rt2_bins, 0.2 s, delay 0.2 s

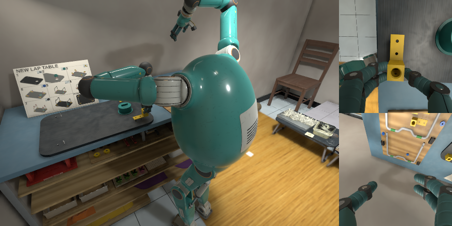R 338 -209 1287, 58 -35 -74, 12 93 -35, 69, tips 0 -44 145, 12 43 147, -12 43 147. L 328 110 927, 2 12 -99, 94 -34 -2, 23, tips 0 21 144, 12 -20 146, -12 -19 146. Base. Camera -362 683 1466, 56 -63 -54, -76 -65 -1

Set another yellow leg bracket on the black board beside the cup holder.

0 128 128 128 128 128 128 114 128 128 128 128 128 128 128 128 128 128 128 121 128 128 128 237 128 128 128 128 128 128 128 128 128 128 128 128
